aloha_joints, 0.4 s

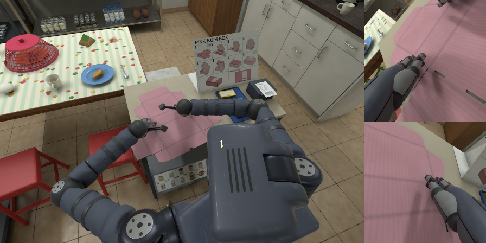R joints 76 21 -87 91 44 -91 95, 588 -62 776, -6 3 -100, 91 -42 -7, 30, tips 55 104 74, 27 143 97, 5 154 102, -18 143 100, -40 123 85. L joints 63 44 -72 111 47 -74 51, 533 139 775, -7 2 -100, -96 25 8, 30, tips 55 -104 74, 27 -143 97, 7 -155 100, -18 -145 98, -40 -123 85. Torso joints 565. Base. Camera 2 169 1596, 56 -22 -80, -34 -94 3
[1.096, 0.774, -1.262, 1.944, 0.812, -1.290, 0.890, 0.31, 0.055, -0.104, 0.074, 0.027, -0.143, 0.097, 0.007, -0.155, 0.100, -0.018, -0.145, 0.098, -0.040, -0.123, 0.085, 1.329, 0.363, -1.517, 1.592, 0.774, -1.593, 1.662, 0.31, 0.055, 0.104, 0.074, 0.027, 0.143, 0.097, 0.005, 0.154, 0.102, -0.018, 0.143, 0.100, -0.040, 0.123, 0.085, 0.565, 0.000, 0.000, 0.000]

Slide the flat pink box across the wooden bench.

[1.086, 0.812, -1.267, 2.003, 0.819, -1.304, 0.909, 0.28, 0.056, -0.104, 0.074, 0.027, -0.142, 0.098, 0.006, -0.149, 0.107, -0.018, -0.145, 0.097, -0.040, -0.123, 0.085, 1.294, 0.400, -1.512, 1.761, 0.775, -1.682, 1.758, 0.28, 0.056, 0.104, 0.074, 0.026, 0.143, 0.097, 0.003, 0.148, 0.109, -0.018, 0.144, 0.097, -0.040, 0.123, 0.085, 0.565, 0.000, 0.000, 0.000]
